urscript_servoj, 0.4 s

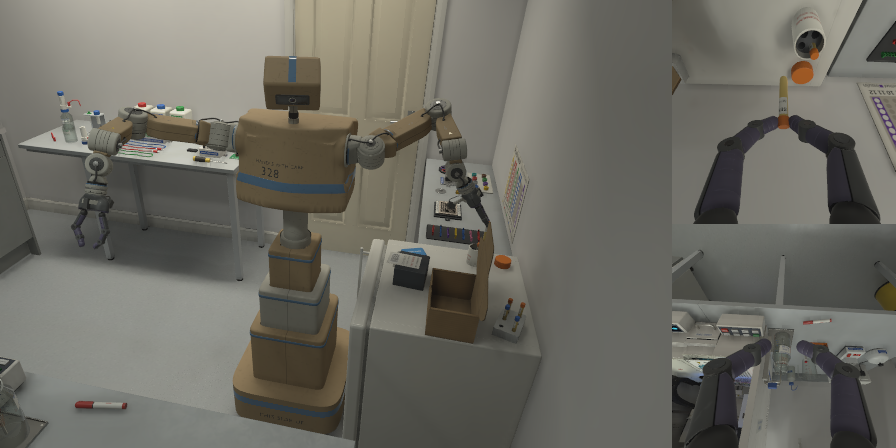R joints 120 58 -120 80 -61 5 23, 533 -486 233, 50 0 -87, 0 100 -1, 29, tips 0 -23 146, 0 23 146. L joints 60 138 -77 128 -68 -25 89, 27 713 206, -4 60 -80, -100 -8 -1, 9, tips 0 12 145, 0 -13 146. Torso joints 555. Base. Camera 1540 443 991, -86 -16 -49, -20 98 4
servoj([2.1014, 1.0170, -2.0858, 1.3997, -1.0612, 0.0797, 0.3976]) # right
rq_move(197) # right
set_thumb([0.000, -0.023, 0.146]) # right
set_index([0.000, 0.023, 0.146]) # right
servoj([1.0489, 2.4107, -1.3463, 2.2270, -1.1936, -0.4318, 1.5517]) # left
rq_move(238) # left
set_thumb([0.000, 0.012, 0.145]) # left
set_index([0.000, -0.013, 0.146]) # left
set_torso([0.555])
set_base([0.000, 0.000, 0.0000])

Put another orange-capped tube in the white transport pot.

servoj([2.1022, 1.0159, -2.0857, 1.3982, -1.0621, 0.0807, 0.3974]) # right
servoj([1.0213, 2.4679, -1.3450, 2.3272, -1.2819, -0.4199, 1.7515]) # left
rq_move(255) # left
set_thumb([0.000, -0.001, 0.139]) # left
set_index([0.000, 0.007, 0.137]) # left
